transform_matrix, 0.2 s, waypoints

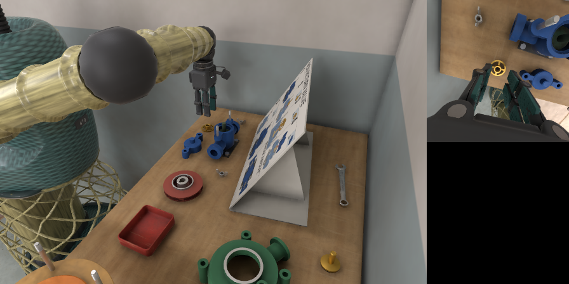R 557 196 88, 0 1 -100, -21 -98 -1, 35. Camera 798 -665 569, -20 79 -58, 97 22 -4
matrix: 0.978 -0.207 -0.001 0.557 -0.207 -0.978 0.006 0.196 -0.002 -0.005 -1.000 0.088; gripper: 0.035

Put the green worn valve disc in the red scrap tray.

matrix: 0.976 -0.216 0.000 0.567 -0.216 -0.976 0.000 0.184 0.000 0.000 -1.000 0.130
